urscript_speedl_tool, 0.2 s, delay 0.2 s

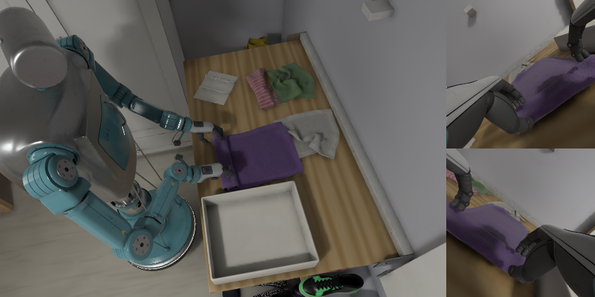R -121 1081 566, 26 95 17, 95 -28 14, 32, tips 16 24 124, 21 70 125, 4 72 125. L -154 1081 739, 30 95 -6, -94 28 -21, 34, tips 15 -23 124, 21 -71 126, 4 -72 125. Base. Camera 1915, -9 84 54, 99 11 0

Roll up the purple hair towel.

speedl(in_tool([-0.007, -0.013, 0.049, -0.02, 0.01, 0.00]), a=5) # right
rq_move(163) # right
set_thumb([0.000, 0.000, 0.000]) # right
set_index([0.000, 0.000, 0.000]) # right
set_middle([0.000, 0.000, 0.000]) # right
speedl(in_tool([-0.005, 0.013, 0.050, 0.03, 0.00, -0.01]), a=5) # left
rq_move(165) # left
set_thumb([0.000, 0.000, 0.000]) # left
set_index([0.000, 0.000, 0.000]) # left
set_middle([0.000, 0.000, 0.000]) # left
set_base([0.000, 0.000, 0.00])
